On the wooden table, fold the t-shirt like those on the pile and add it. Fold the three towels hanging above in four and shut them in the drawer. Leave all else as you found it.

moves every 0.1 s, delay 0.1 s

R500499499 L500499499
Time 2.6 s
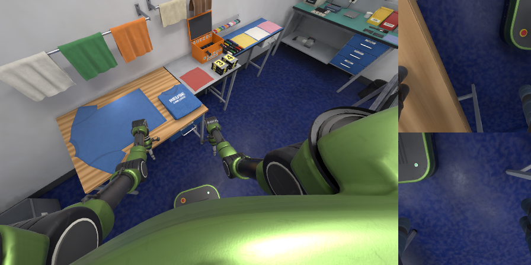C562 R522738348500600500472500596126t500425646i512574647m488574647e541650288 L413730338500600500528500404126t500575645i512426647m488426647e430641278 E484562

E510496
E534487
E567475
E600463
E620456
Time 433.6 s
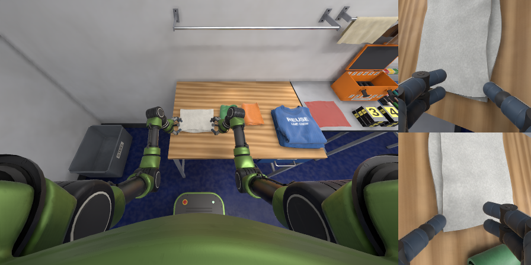C560 R522694377454573550503444583043t500469646i512530647m488530647e552649277 L464695378545573552505556417043t500531646i512470647m488470647e442649277 E500560

R482492483491518504500 L497493503490480498500
R480493482490520504500 L497494504490479498500
R480493483490521504500 L497494504489479497500
R479494483490521504500 L497495504489479497500
R478494483490520504500 L497495503489478497500
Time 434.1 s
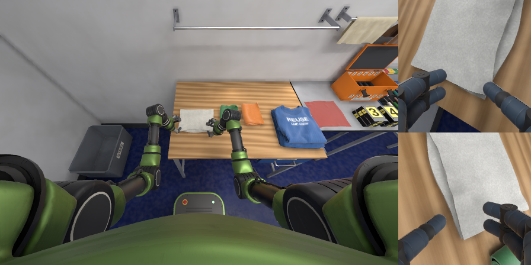C560 R515692371464577552526455585043t500469646i512530647m488530647e551651272 L462693379533579552528544415043t500531646i512470647m488470647e442649279 E500560

R477494483490520505500 L497496503489478497500
R476495483490520505500 L498496503490478497500
R476496483490520505500 L498497503490478497500
R475497484490520504500 L499497503489478498500
R475497485490521504500 L498498503489478498500
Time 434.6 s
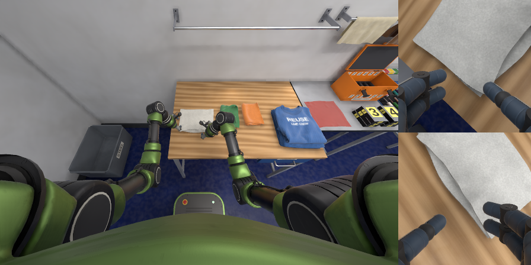C560 R506690365473582550551468580043t500469646i512530647m488530647e549652268 L461692381522585549554531422043t500531646i512470647m488470647e442648281 E500560

R474498485490521504500 L499498503489478497500
R474498485490521504500 L498498503489478497500
R472499485491521503500 L499498503489479497500
R470499485491522501500 L499499503488480497500
R468501485492522500500 L499500503487480497500
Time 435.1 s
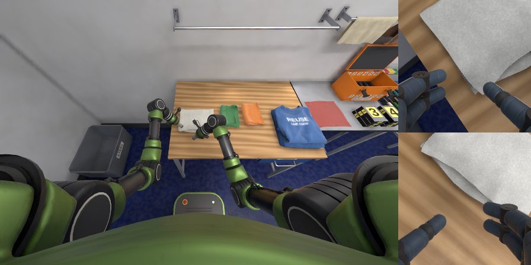C560 R496690359483588545573481566043t500469646i512530647m488530647e548652266 L460692382512591540576518437043t500531646i512470647m488470647e443646284 E500560

R466501485492522499500 L499500503487480497500
R464503485492522498500 L499502503486480496500
R463503486491523498500 L499503503486480496500
R462504486491523499500 L499503503486480496500
R461505486492523499500 L499505502486480497500
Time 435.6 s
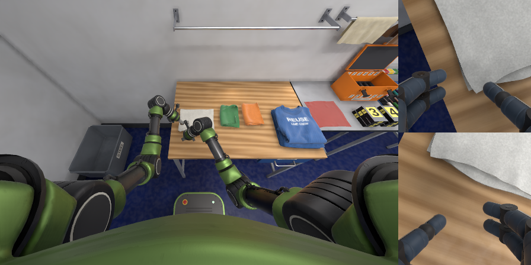C560 R484691354498593537589485543043t500469646i512530647m488530647e543652266 L460693384508597525591504458043t500531646i512470647m488470647e442644290 E500560

R460507486492523499500 L499505502487480497500
R459508487492523498500 L499506502487480497500
R458508488492522498500 L499506502487480496500
R459508488492522499500 L500507502487481496500
R464508489493519499500 L500507501488483497500
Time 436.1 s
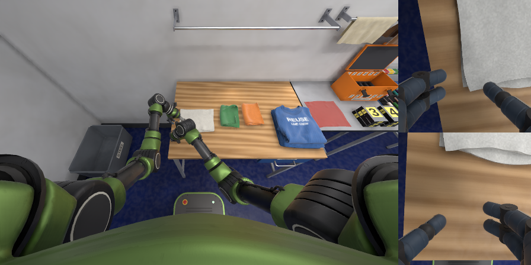C560 R468694349510596525598485515043t500469646i512530647m488530647e535649271 L459695384507599509598494483043t500531646i512470647m488470647e442641295 E500560

R471507491494515500500 L500505500491486498500
R481504494496510500500 L501503499494491499500
L501501499
hold
hold
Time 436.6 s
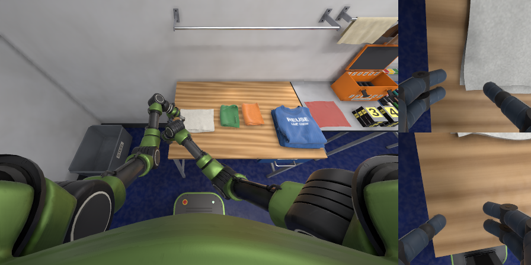C560 R459697346515597517599485500043t500469646i512530647m488530647e528646274 L459697384509600500600491499043t500531646i512470647m488470647e441639298 E500560

hold
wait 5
B503500500
B511498500
R502500500 B523496500
B534494501
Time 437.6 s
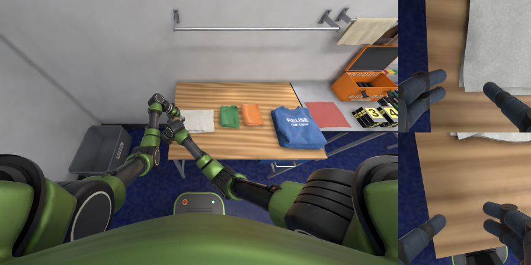C560 R459696347515597517599485499043t500469646i512530647m488530647e528647275 L459697386509600500600491499043t500531646i512470647m488470647e441639299 E500560

B543493501
B548493501
B549493501
B545493501
B538493500
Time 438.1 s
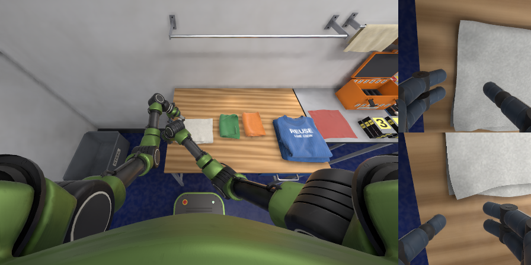C560 R459697346514598516599485499043t500469646i512530647m488530647e527646271 L459698384509600499600491499043t500531646i512470647m488470647e441638295 E500560

B529495500
B518497500
hold
hold
hold
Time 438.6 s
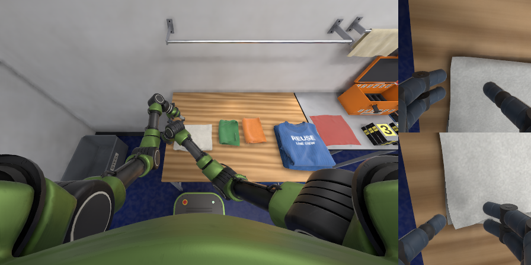C560 R459697345514598517599485499043t500469646i512530647m488530647e528647272 L459697383509600500600491499043t500531646i512470647m488470647e441639296 E500560

hold
hold
hold
hold
hold
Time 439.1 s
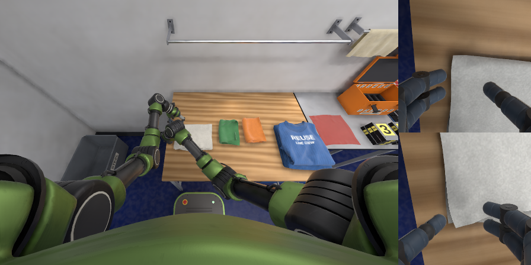C560 R459697346515598517599485499043t500469646i512530647m488530647e528646274 L459697384509600500600491499043t500531646i512470647m488470647e441638298 E500560

hold
hold
hold
hold
R501502500 L501502499
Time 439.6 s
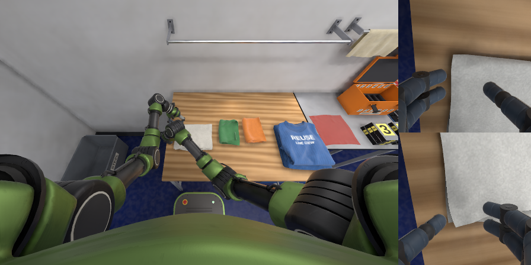C560 R459697346515597517599485499043t500469646i512530647m488530647e528647274 L459697385509600500600491499043t500531646i512470647m488470647e441639298 E500560

R500505500i500499500 L501504499
R500508499 L501508498
R500512500t500501500m500499500 L501511498t500499500i500501500m500501500
R499514500 L502514498500500499500
R499515501 L502515499
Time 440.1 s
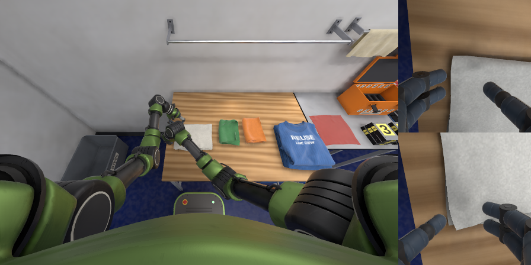C560 R459700347515597517599485499043t500470646i512529647m488529647e528646274 L459700384509600500600491499043t500531646i512471647m488470647e441638298 E500560

R500515501501500499500t500501500i500499500m500499500 L502515499t500499500i500501500m500501500
R500515501 L501515499
R500516500 L501515499
R500515500 L501514498
R501513499 L501513498
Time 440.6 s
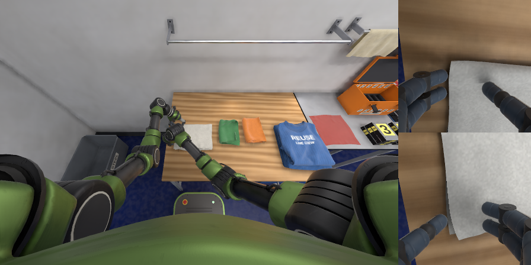C560 R459706347516597517599484499041t500471646i512528647m488528647e527646275 L460706384510599500599490499041t500530646i512472647m488471647e441638299 E500560

R501510499t500501500 L501510499i500501500
Rt500506498i500496499m500495499 L501506499501500499500t500491498i500507499m500506499
R502503499500500499500t500503500i500497500m500496500 L502503499t500482494i500514496m500514496
R503502499t500508498i500494499m500493499 L502501499t500471488i500523492m500523493
R504501499500500498500t500520493i500484495m500484495 L503500499500500499500t500472487i500523491m500523492
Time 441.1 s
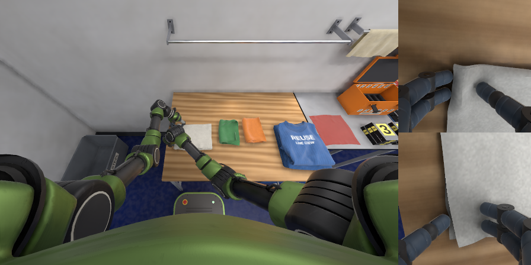C560 R459709347516597518599484499034t500474645i512526646m488526646e527646275 L460709384511599500599489499020t500518642i512481645m488480644e441637300 E500560

R504502499500500497500t500532485i500475491m500474490 Lt500485494i500514496m500514496
Rt500528486i500476491m500475491 L503499499500500498500t500491498i500509498m500509498
R503500499500500497500t500516493i500485495m500484495 L503499499t500496500i500505500m500504500
Rt500509498i500489498m500491498 L503499499500500498500t500504503i500498502m500498502
R503500498500501497500t500505500i500494499m500495499 L504499499500500498500t500510505i500494503m500493503
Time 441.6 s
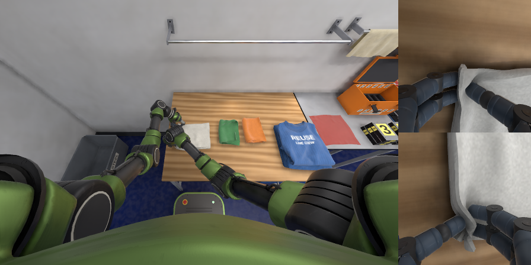C560 R460709347519597518598481499002t500492639i512512643m488511643e527646275 L461709384513599500599487499006t500510641i512487644m488487644e441637300 E500560

R504500498500501497500t500501501i500496500m500498500 L504500499500500498500m500495502
R504500499500500497500t500499502i500497500m500499501 L504500499500500498500t500508504m500496502
R504500499500500497500t500500501 L503500499500500498500t500504502
R504501499500500497500t500502500i500495499m500497500 L503500499500500497500t500493497i500506498m500505498
R504501499500500497500t500504499i500494498m500496499 L503500499500500497500t500483492i500514495m500513495
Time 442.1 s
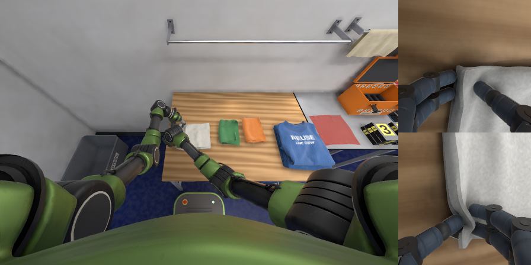C560 R461709347523596517597477499005t500490642i512513645m488511645e526645276 L462709384516599500599484499020t500519646i512482647m488482647e441637300 E500560

R504501499t500509497i500491497m500493498 L503500499500500497500t500473486i500522491m500521491
R504501499t500512495i500489496m500490496 L503500499t500473484i500523489m500523490
R504501499500500499500t500520489i500481492m500483492 L503499499500500498500
Ri500482492 Lt500475485
Rt500518490m500485493 Lt500474485i500521490
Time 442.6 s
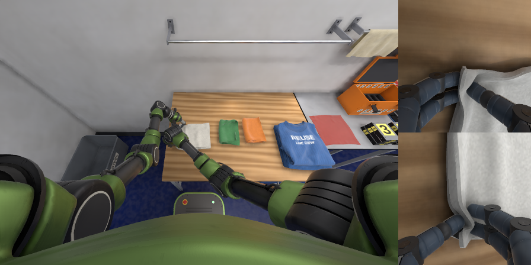C560 R461709347525595517597475499002t500492642i512511645m488510644e525645276 L463710384519598500598481499004t500511642i512489644m488489644e440637300 E500560

Rt500517492i500485494m500486494
Rt500516492i500486494
R502501499t500523486i500480490m500480490 Lm500520490
Rt500525485i500478489m500479490
hold
Rt500525484i500478489m500479489
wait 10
L502499500
hold
hold
hold
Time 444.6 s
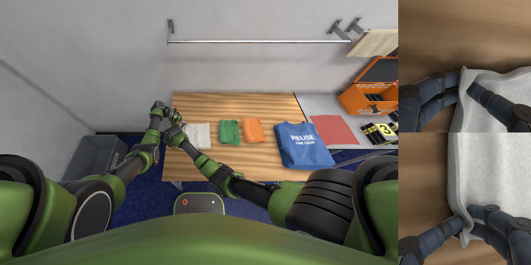C560 R462709347526595517597474499001t500492642i512511645m488510644e525645276 L463710384520598500598480499004t500510642i512489644m488489644e440637301 E500560

hold
R502498499 L501496499500500501500
R503495499500500501500 L502493499
R504489499 L503488499500500502500
R506485499500500502500 L505484499m500521490
R507481498500500503500t500520489i500482492m500482492 L507481498500500502500
R509480498t500515492i500486494m500487494 L509480498500500502500
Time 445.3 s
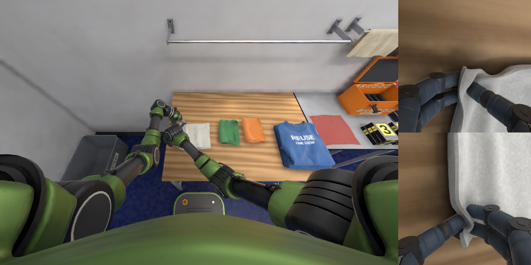C560 R462707347525595517597475499001t500492642i512510645m488510644e526646275 L464707384518598500598482499004t500510642i512489644m488489644e441637300 E500560

R510480499500500503500t500510496i500491497m500491497 L510480499500500503500
R511481499500500503500t500509496i500492497m500492497 L511481499500500503500
R512482499500500503500i500491497 L512482500500500504500
R514483499500500503500t500510496 L514483499
R515484500500500503500 L516483499500500503500
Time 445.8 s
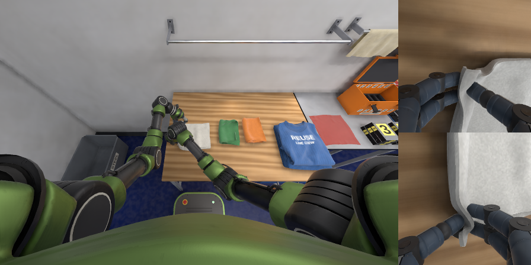C560 R466700347521596517598479499002t500491643i512511645m488510645e530647273 L467700384514599500599486499004t500510642i512489644m488489644e443639298 E500560

R516485499500500503500 L516484499500500503500
R517486499500500503500 L517485499500500503500
R518487499500500503500 L518487499500500503500
R519489499500500504500 L519488499500501504500
R519490499500500504500i500490496 L519489499500500504500
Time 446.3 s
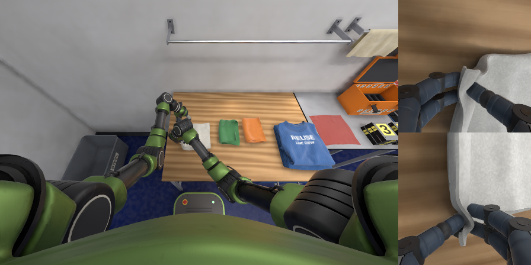C560 R472694347517597517599483499003t500491643i512511646m488510645e534649271 L473694384510599500599490499004t500510642i512489644m488489644e446639298 E500560

R520490499500500504500 L520490499500500504500
R520491499500500503500 L520491499500500503500
R520492499500500503500 L521492499501500503500
R520494499500500503500t500511495m500491497 L520493499500500503500i500522489
R518496498500500503500 L518495499500500503500
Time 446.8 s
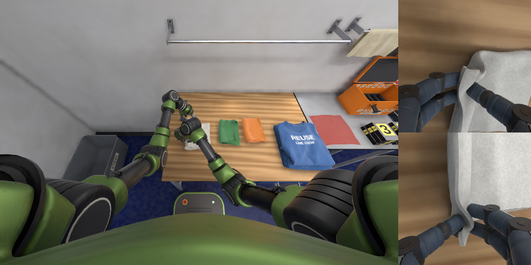C560 R479691347512598517599488499003t500491643i512511645m488510645e539651268 L480691384505600500600495499004t500510642i512489644m488489644e450638299 E500560

R515497499 L514496499500500503500
R509498499500500502500 L510498499
R505499499
hold
hold
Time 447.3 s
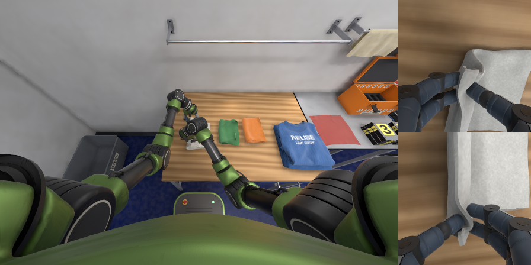C560 R484690347509598517600492499003t500491643i512511645m488510645e542652266 L485690384502600500600498499004t500510642i512489644m488489645e452637299 E500560

hold
hold
R504499499 L503499499
R508500499500500501500 L507500499500500501500
R513501499500500502500 L513501500500500502500
R518502500 L518502500
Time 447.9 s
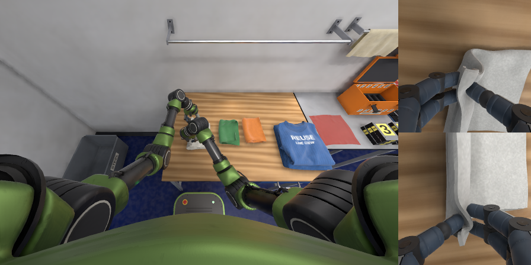C560 R485690347508598517600492499003t500491643i512511645m488510645e542652266 L486690384501600500600499499004t500510642i512489644m488489645e453637299 E500560

R520503500500500503500 L521502500500500503500
R522504500500500503500 L521503500501500503500
R522505500500500503500 L521504500501500503500
R522505500500500503500 L521505500501500503500
R522506499500500503500 L521505500500500503500
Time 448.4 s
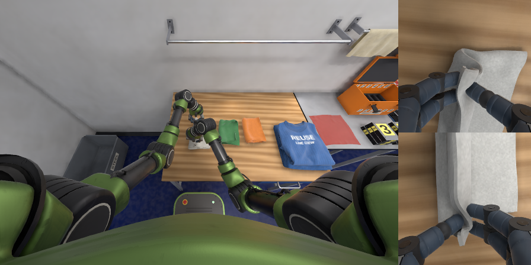C560 R493691348504598517600496499003t500491643i512511645m488510645e546653263 L493691385498600500600502499004t500510642i512489645m488489645e456636301 E500560

R521506500500500504500 L520506500500500504500
R521507500500500504500 L520506500500500504500
R521508500500500504500 L520508500500500504500
R520510499500500503500 L518509500
R519511499500500503500 L518510500500500503500
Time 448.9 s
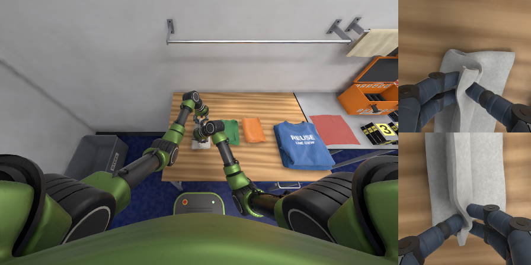C560 R501694348499599517600501499003t500491643i512511645m488510645e549654259 L501694385492600499600508499004t500509642i512489645m488488645e461633303 E500560

R518512499500500503500 L517511499501500503500
R518513499500500503500 L516512499501500503500
R517513500500500503500 L516513500501500503500
R517513500500500504500 L515513500500500503500
R516514500500500504500 L515514500500500504500
